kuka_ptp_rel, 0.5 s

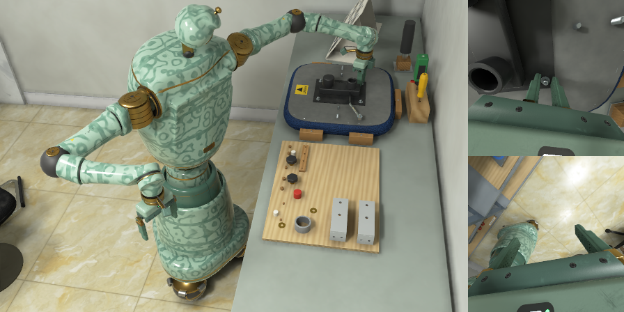R joints 105 93 -97 129 121 -106 70, 358 -408 110, -1 0 -100, 0 -100 0, 110. L joints 70 90 -68 68 123 -96 -162, 372 692 77, 0 0 -100, -21 98 0, 21. Torso joints 240. Base. Camera 1353 -1007 1367, -55 52 -66, 72 69 -6

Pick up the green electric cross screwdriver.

R: PTP_REL {A1 0.00, A2 0.05, A3 0.00, A4 0.00, A5 -0.01, A6 0.02, A7 -0.06}
L: PTP_REL {A1 1.74, A2 1.82, A3 2.75, A4 2.83, A5 0.16, A6 -4.28, A7 6.80}
